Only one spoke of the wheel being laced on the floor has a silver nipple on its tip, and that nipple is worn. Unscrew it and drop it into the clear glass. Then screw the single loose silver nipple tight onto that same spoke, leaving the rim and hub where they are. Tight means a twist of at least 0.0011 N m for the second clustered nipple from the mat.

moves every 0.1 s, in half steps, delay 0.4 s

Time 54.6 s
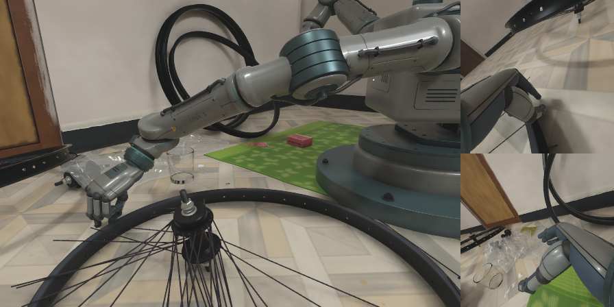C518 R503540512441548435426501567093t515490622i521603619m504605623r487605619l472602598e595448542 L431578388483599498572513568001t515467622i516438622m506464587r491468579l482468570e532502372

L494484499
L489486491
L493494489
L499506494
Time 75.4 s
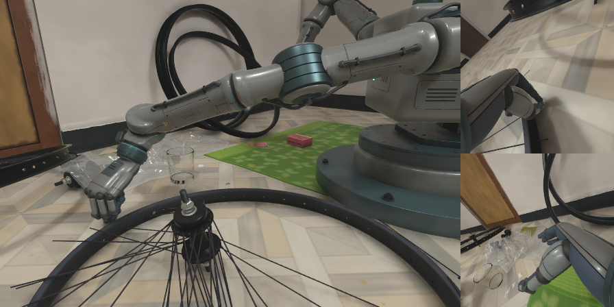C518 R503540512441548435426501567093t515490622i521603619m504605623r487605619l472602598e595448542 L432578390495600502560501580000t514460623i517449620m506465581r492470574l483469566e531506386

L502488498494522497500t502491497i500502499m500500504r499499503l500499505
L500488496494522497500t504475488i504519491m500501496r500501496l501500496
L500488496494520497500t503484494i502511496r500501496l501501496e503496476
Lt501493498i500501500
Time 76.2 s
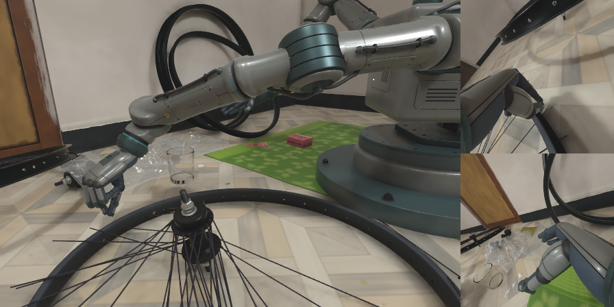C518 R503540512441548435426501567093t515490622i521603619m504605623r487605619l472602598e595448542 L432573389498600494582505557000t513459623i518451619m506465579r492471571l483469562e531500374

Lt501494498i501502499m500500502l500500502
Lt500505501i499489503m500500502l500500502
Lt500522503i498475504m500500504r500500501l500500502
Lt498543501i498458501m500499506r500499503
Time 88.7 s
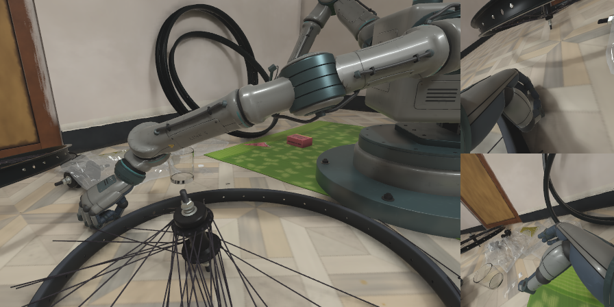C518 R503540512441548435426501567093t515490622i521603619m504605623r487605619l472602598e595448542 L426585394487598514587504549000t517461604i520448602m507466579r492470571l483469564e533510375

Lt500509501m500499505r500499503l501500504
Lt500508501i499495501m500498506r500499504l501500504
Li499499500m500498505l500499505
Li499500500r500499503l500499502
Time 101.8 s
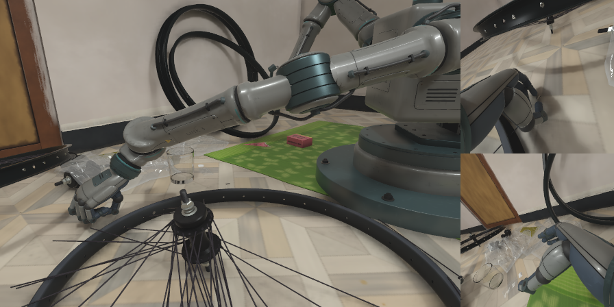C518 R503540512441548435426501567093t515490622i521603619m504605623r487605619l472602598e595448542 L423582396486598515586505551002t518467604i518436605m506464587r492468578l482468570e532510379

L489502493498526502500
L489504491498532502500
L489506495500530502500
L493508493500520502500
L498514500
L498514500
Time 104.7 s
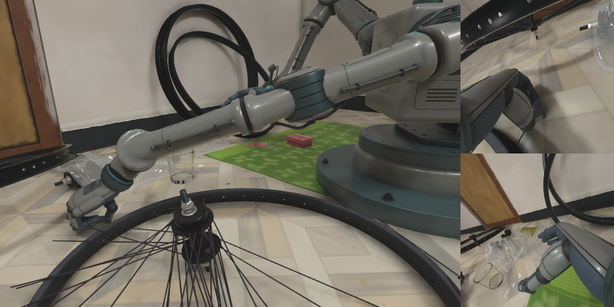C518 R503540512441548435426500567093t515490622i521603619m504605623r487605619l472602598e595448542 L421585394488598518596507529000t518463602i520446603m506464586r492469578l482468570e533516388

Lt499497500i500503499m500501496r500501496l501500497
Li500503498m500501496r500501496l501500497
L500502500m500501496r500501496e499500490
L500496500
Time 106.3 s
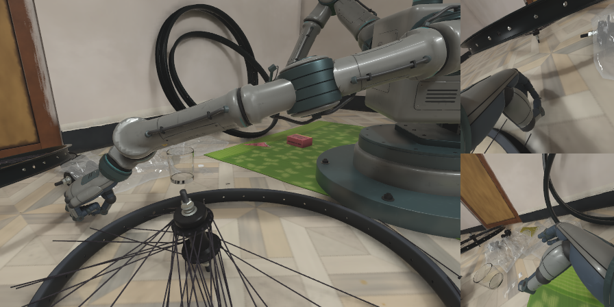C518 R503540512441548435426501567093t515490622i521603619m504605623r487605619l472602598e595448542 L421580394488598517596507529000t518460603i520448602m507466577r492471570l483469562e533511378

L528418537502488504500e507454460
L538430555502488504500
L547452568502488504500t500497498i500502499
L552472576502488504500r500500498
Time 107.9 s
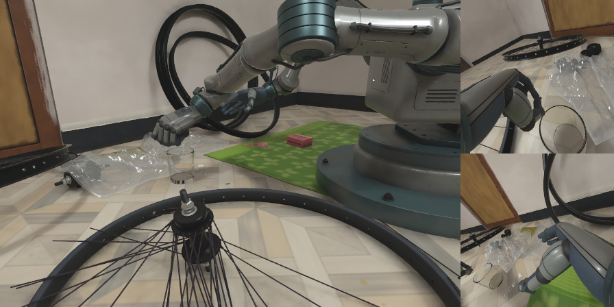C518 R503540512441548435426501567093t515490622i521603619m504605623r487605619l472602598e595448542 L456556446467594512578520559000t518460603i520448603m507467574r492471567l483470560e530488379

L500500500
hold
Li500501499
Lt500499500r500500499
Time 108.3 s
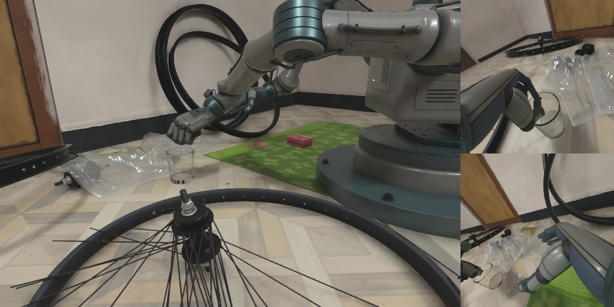C518 R503540512441548435426501567093t515490622i521603619m504605623r487605619l472602598e595448542 L462558454464593511575521563000t518460604i520448603m507466577r492470570l483469562e530488389

Lt500501500i500499500r500500499l500500499
Lt500504501i500497501r499500500l500500499
Lt500506500i500495501r499500500l500500501
Lt500508501i499489502m500499504r500499503l500500504
Lt500505500i498491502m500498507l500499506
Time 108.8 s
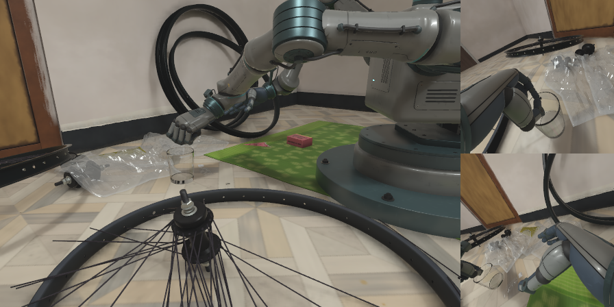C518 R503540512441548435426501567093t515490622i521603619m504605623r487605619l472602598e595448542 L462558454465593511575521563000t518460604i520448603m507466577r492470570l483469562e530488389

Li498494501m500498507r500499503l500499504
Lm500498505r500499503
Lr499499503l500499502
Lm499499502l500499502
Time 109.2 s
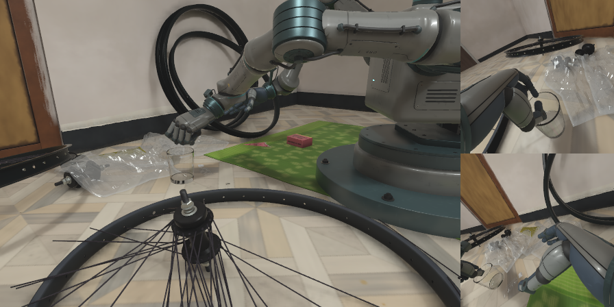C518 R503540512441548435426501567093t515490622i521603619m504605623r487605619l472602598e595448542 L462558454465593511575521563000t518467604i520440604m507466579r492470572l482469564e530488389

Lr500500502
Ll500500502
Lr500500501
Lr500500501l500500502
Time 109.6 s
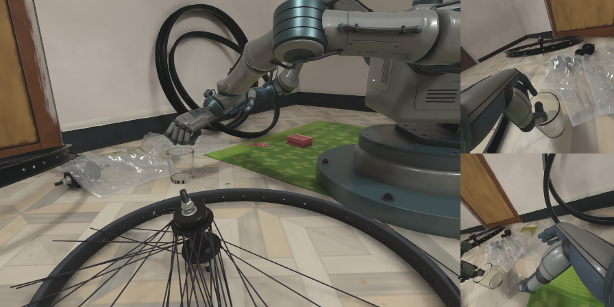C518 R503540512441548435426501567093t515490622i521603619m504605623r487605619l472602598e595448542 L462558454465593511575521563002t518468604i518436605m507464586r491469576l482468567e530488389

L502500500
L512496497500492498500
L525494493502484496500e500496504
L537490490503474494500e502492504
L546490487503468492500
L552488488503464492500
L552490486503464494500
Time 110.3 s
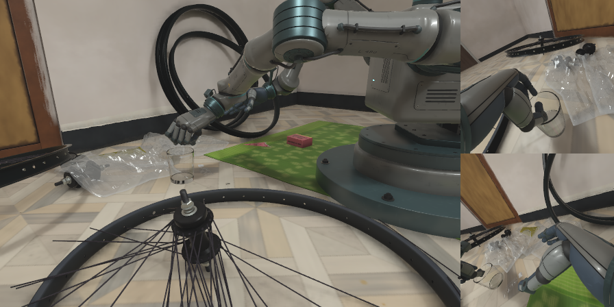C518 R503540512441548435426501567093t515490622i521603619m504605623r487605619l472602598e595448542 L463557453465593510574521564003t518468604i518436605m506464586r491469578l482468570e530488390

L552496486503464494500
L552504486503464492500
L550512486503464492500
L548518487505464493500
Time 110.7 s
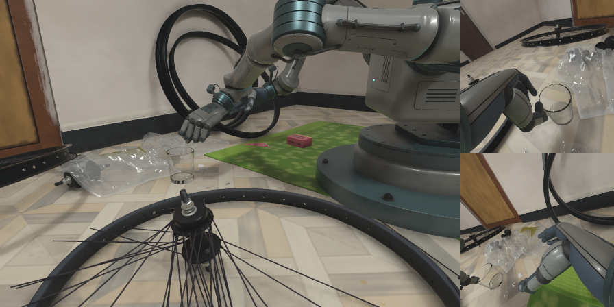C518 R503540512441548435426501567093t515490622i521603619m504605623r487605619l472602598e595448542 L473555451468594505558515580003t518468604i518436605m506464586r491469578l481468570e530485392

L546528487505464493500
L540534488503466492500
L538540488503464492500
L535538490503466492500
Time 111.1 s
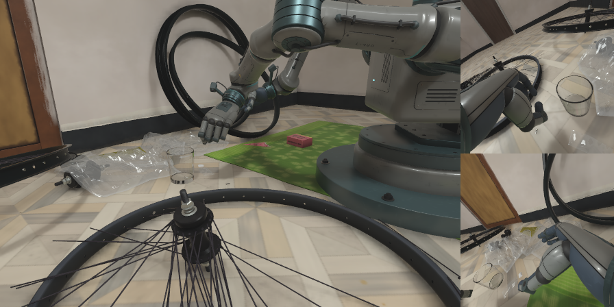C518 R503540512441548435426501567093t515490622i521603619m504605623r487605619l472602598e595448542 L484556447471596500536511593003t518468604i518436605m506464586r491469578l482468570e531483394

L527530491503472494500
L521522494502480496500
L510512497500490496500
hold
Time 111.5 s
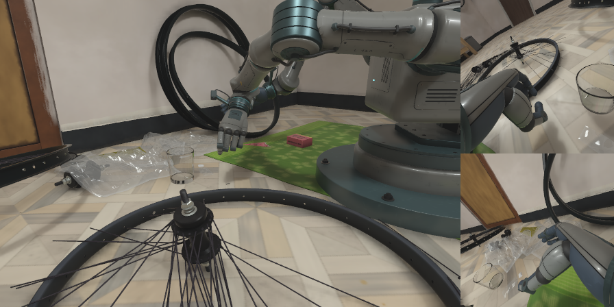C518 R503540512441548435426501567093t515490622i521603619m504605623r487605619l472602598e595448542 L493563445477597496510506599003t518468604i518436605m506464586r491469578l482468570e530488396

L500500500500500500500
hold
hold
L498510500
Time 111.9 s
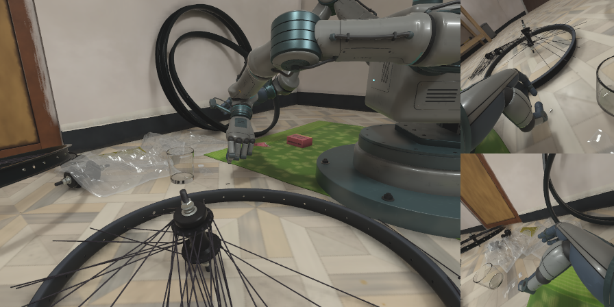C518 R503540512441548435426501567093t515490622i521603619m504605623r487605619l472602598e595448542 L498568443481598494495505600003t518468604i518436605m506464586r491469578l481468570e530492396

L498522502
L498534502
L496540502
L496542502
L498542504
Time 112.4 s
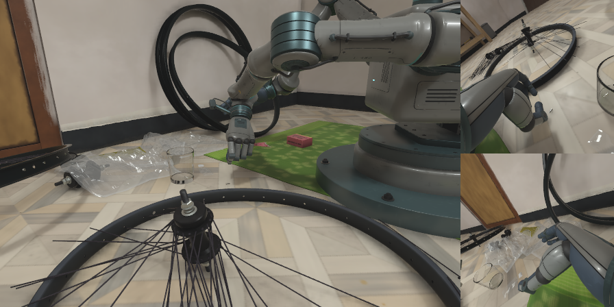C518 R503540512441548435426501567093t515490622i521603619m504605623r487605619l472602598e595448542 L498569443481598494495505600003t518468604i518436605m506464586r491469578l481468570e530493397

L498534504
L498528502e504526502
L500526500
L500524500
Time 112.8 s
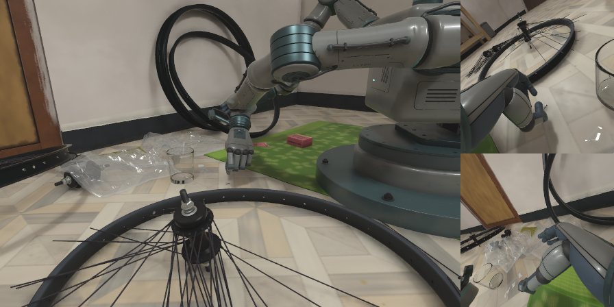C518 R503540512441548435426501567093t515490622i521603619m504605623r487605619l472602598e595448542 L497577444481598494495505600003t518468604i518436605m506464586r491469578l481468570e531498399

L500514500
L500506500
hold
Lt500501502
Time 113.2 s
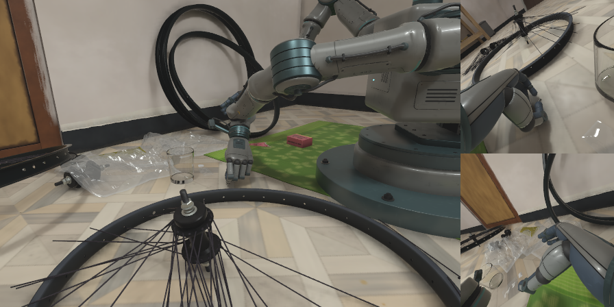C518 R503540512441548435426501567093t515490622i521603619m504605623r487605619l472602598e595448542 L497584444481598494495505600003t518468604i518436605m506464586r491469578l481468570e531504400

hold
L500500498
L498498496
L498502498t500502502
L500508498
Lt500502501
hold
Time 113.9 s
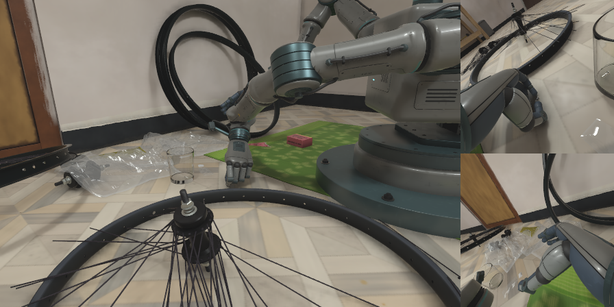C518 R503540512441548435426501567093t515490622i521603619m504605623r487605619l472602598e595448542 L497585444481598495495504600002t518467603i518436605m506464587r491469578l482468570e532505400

hold
Lt500496501i501505499
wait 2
Lt500497501i500505499
hold
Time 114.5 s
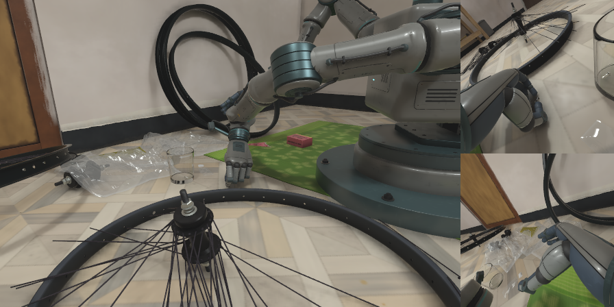C518 R503540512441548435426500567093t515490622i521603619m504605623r487605619l472602598e595448542 L496585444481598495495504600003t518468603i518436605m506464587r491469578l481468570e531505400

L500506498t500501501i501504499
Li500501500
Lt500499500i500502499m501501498r500501497l501501499
Li500502499m501502496r500501496l501501497
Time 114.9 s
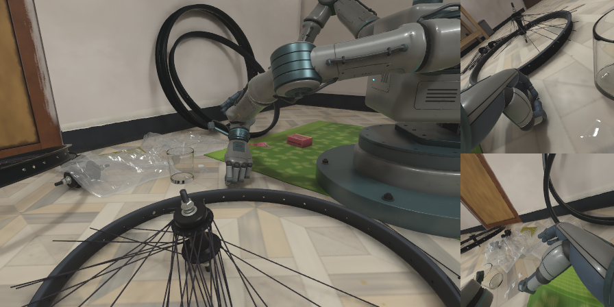C518 R503540512441548435426500567093t515490622i521603619m504605623r487605619l472602598e595448542 L496585444481598495495504600000t518465603i519442604m506464587r491469578l481468570e531505400

Lt500498500m500502496r500501496l501501496
Lt500498500i500502499m500502496r500501496
Lm500501496r500501496l501500497
Lr500501496
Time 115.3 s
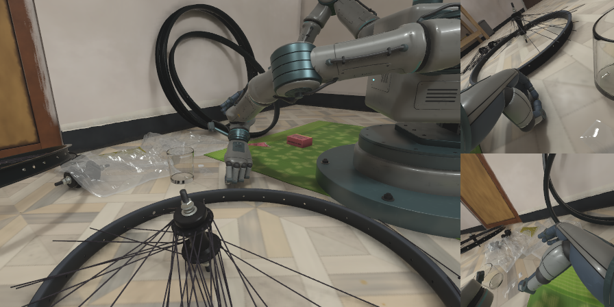C518 R503540512441548435426500567093t515490622i521603619m504605623r487605619l472602598e595448542 L496586444481598495495504600000t518464603i519445603m506464586r491469578l482468570e532505400

Lt500499500i501502499m500500497
hold
L502502498i500502499r500500498
L500498498
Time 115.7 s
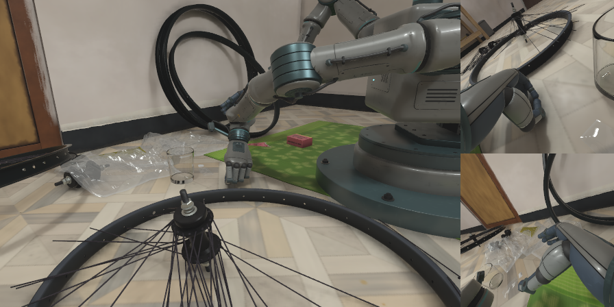C518 R503540512441548435426500567093t515490622i521603619m504605623r487605619l472602598e595448542 L496586444481598495495505600000t518461602i520447602m507466581r492470573l482469565e532505400

L500494498
L500490500
L500490502
L500494500t499498499
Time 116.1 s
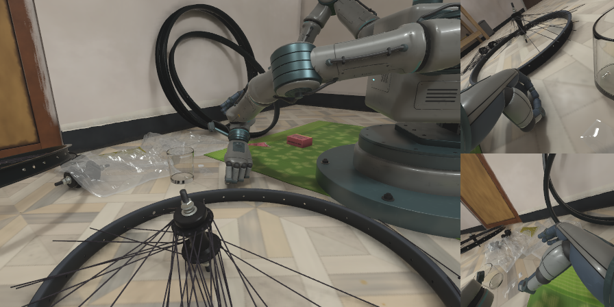C518 R503540512441548435426501567093t515490622i521603619m504605623r487605619l472602598e595448542 L496586444481598494495505600000t518461603i520447602m507466578r492471571l482469564e532505400

hold
hold
Lt500498499
Li500502499
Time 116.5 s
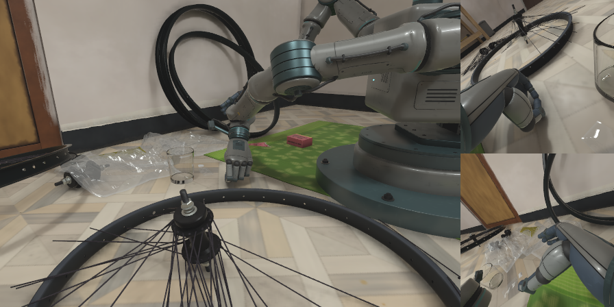C518 R503540512441548435426501567093t515490622i521603619m504605623r487605619l472602598e595448542 L496584444481598494495505600000t518461603i520447602m507466578r492470571l482469564e531504400

Lt500499500
hold
hold
Lt500498500i500502499r500500498l501500500
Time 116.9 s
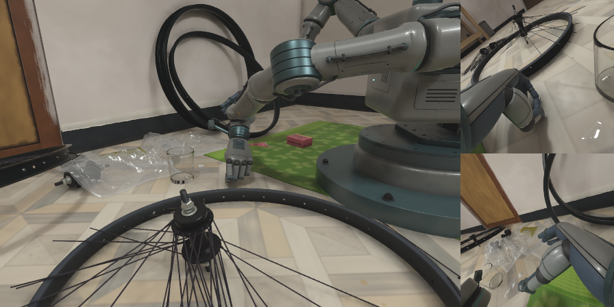C518 R503540512441548435426501567093t515490622i521603619m504605623r487605619l472602598e595448542 L496584444481598494495505600000t517460603i520448602m507466578r492470571l482469564e531503400

Lm500501499
Lt501498499i501503499r500500497l501500499
Li500502499
Lr500500499l501500500
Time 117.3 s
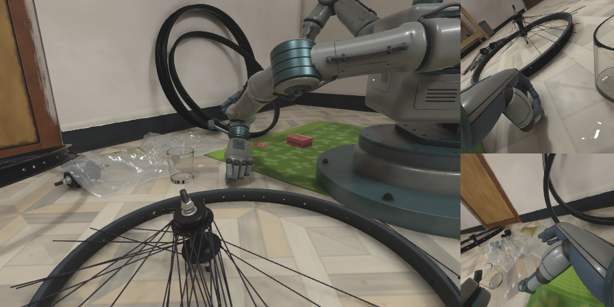C518 R503540512441548435426501567093t515490622i521603619m504605623r487605619l472602598e595448542 L496584444481598494495505600000t517460603i520448602m507466578r492470571l482469564e531503400

Lt500498499m500500501l501500501
hold
hold
Ll500500501
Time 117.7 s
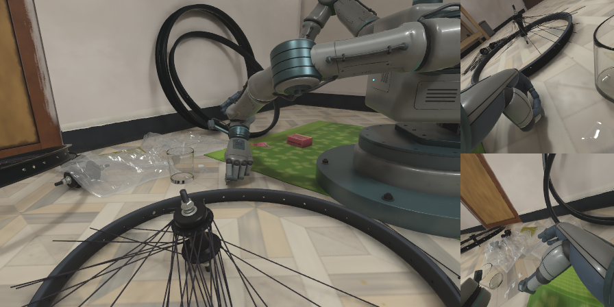C518 R503540512441548435426501567093t515490622i521603619m504605623r487605619l472602598e595448542 L496584444481598494495505600000t518460603i520448602m507467577r492470570l483469562e531503400

hold
hold
Lm500499500l501500501
Lt500501500i500498500m500499502r499500502l501499502
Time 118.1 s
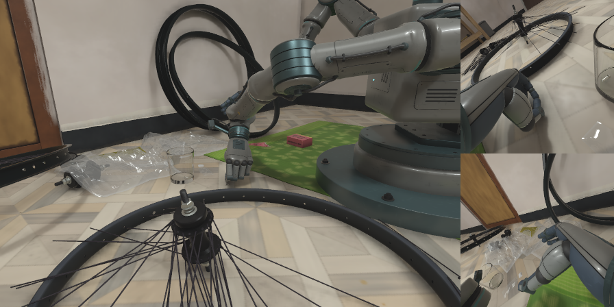C518 R503540512441548435426501567093t515490622i521603619m504605623r487605619l472602598e595448542 L496584444481598494495505600000t517460603i520448602m507467578r492470570l483469563e531503400

Lt500505502i499493502m500499504r499499503l500500504
Lt499506500i498489503m500499506r499499503l500500505
Lt500507501m500499505r500499503l500500505
Lr500499503
Li500498500m499499503r500499503
Lm499499502l500499502
Lm500499502
Lm500499501
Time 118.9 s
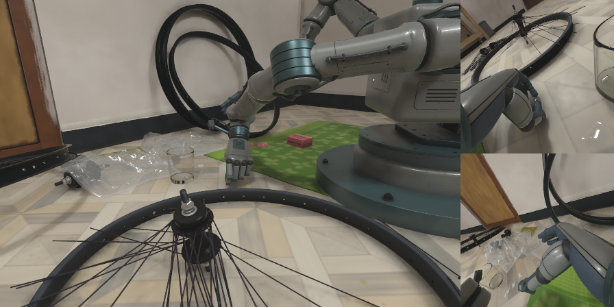C518 R503540512441548435426501567093t515490622i521603619m504605623r487605619l472602598e595448542 L496584444481598494495505600000t517465604i518439605m507466584r491469575l482469567e531503400

Ll500499501
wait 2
L500500498502512500500
L500500496502524498500
L501500494500530498500
L501500494500530498500
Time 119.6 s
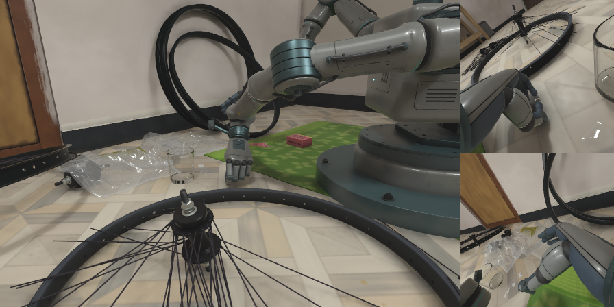C518 R503540512441548435426501567093t515490622i521603619m504605623r487605619l472602598e595448542 L496584444481598494495505600002t517468604i518437605m506464587r491468578l482468570e531503400

L501500494500530498500
L501500494500528498500
L500504496500516498500
L500508498
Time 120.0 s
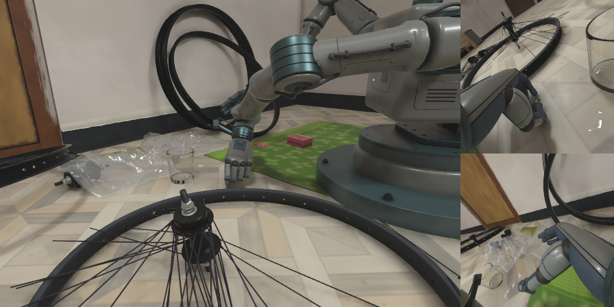C518 R503540512441548435426501567093t515490622i521603619m504605623r487605619l472602598e595448542 L497584443481598498512504599002t517468604i518437605m506464587r491468578l481468570e531502396

L500514500
L500514500
L500510500
L500508498500500500500
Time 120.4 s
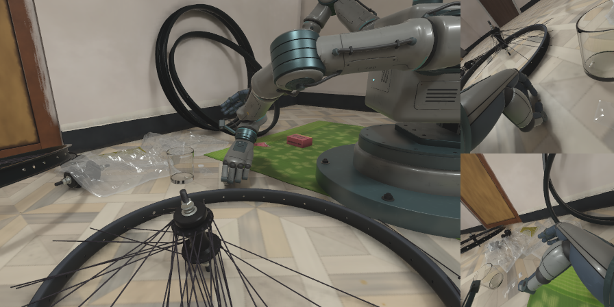C518 R503540512441548435426501567093t515490622i521603619m504605623r487605619l472602598e595448542 L497584442483598501528504596002t517468604i518437605m506464587r491468578l481468570e530500392

L500508498
hold
Lt500496501i500504499
hold
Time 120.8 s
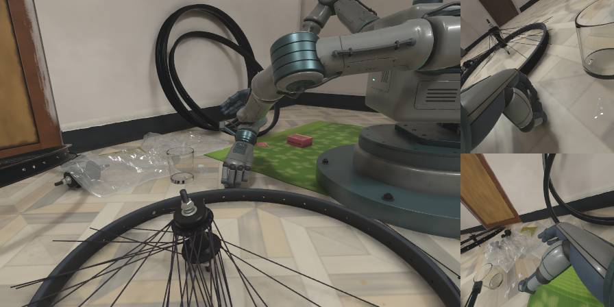C518 R503540512441548435426500567093t515490622i521603619m504605623r487605619l472602598e595448542 L496585442483598502528503596002t517467603i518437605m506464587r491468578l481468570e530501392

Li500504499
Li500504499
Lt500498501i500504499
Lt500498501i500504499
Lt500503501i500504499
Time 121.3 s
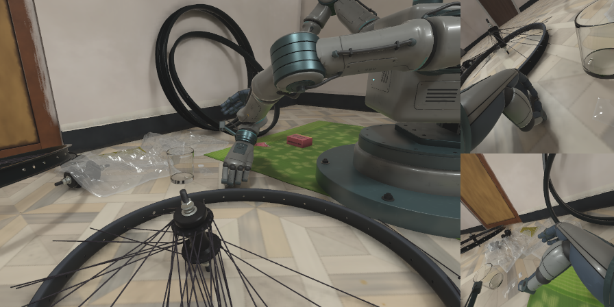C518 R503540512441548435426500567093t515490622i521603619m504605623r487605619l472602598e595448542 L497585443482598502528503596000t517465603i519440604m506464587r491468578l481468570e530501392

Li501504499
Lt500499500i500501499m500500499r500501499l501500500
Lt500495500i500502499m500502496r500501496l501501497
Li500502499l502501496
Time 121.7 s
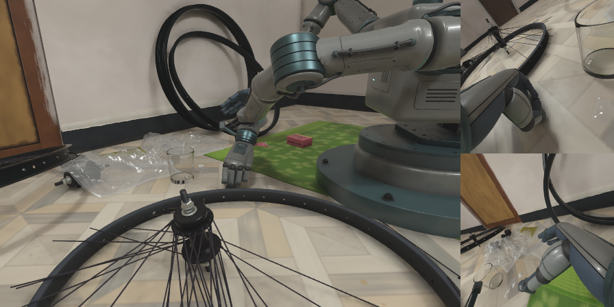C518 R503540512441548435426500567093t515490622i521603619m504605623r487605619l472602598e595448542 L497586442482598502528503596000t517463603i519444603m506464587r491468578l481468570e530501392

Lt500495500m500502496r500501496
Lt500496500i500503499m500502496r500501496l502500496
Lt500496500m500502496r500501496l502500496
Li501503498m500501496r500501496
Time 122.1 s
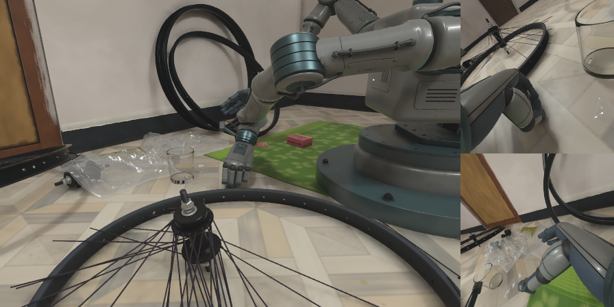C518 R503540512441548435426500567093t515490622i521603619m504605623r487605619l472602598e595448542 L497586442483598502528503596000t518462602i520447602m506465585r492469576l482468568e530502392

Lt501495499m500501496r500501496l501501496
Lm500501496r500501496l500501496
Lt501494497i501505497m501501496r500501496l500500497
L500504498t501488493i501510493r500500496l500499499
